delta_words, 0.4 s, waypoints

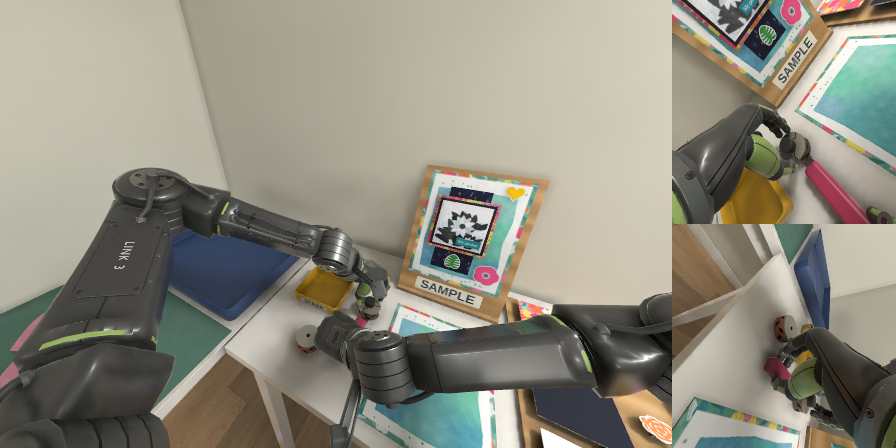R 15 472 277, 26 87 42, -85 0 53, 20, tips 16 27 124, 24 62 125, 6 62 125, -10 43 56, -22 42 51. L 86 447 382, 0 100 1, -79 0 -61, 42, tips 15 -18 124, 24 -76 126, 6 -75 125, -10 -41 63, -21 -39 59. Base. Camera 494, 0 51 86, 100 0 0

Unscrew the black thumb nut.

R right 0 tipaway 0 close 14t503524492i498485495m500493497r500499500l500500500 L right 1 up 1 away 2 cw 28 open 1t500500500i500500500m500500500r500500500l500500500 B500500500
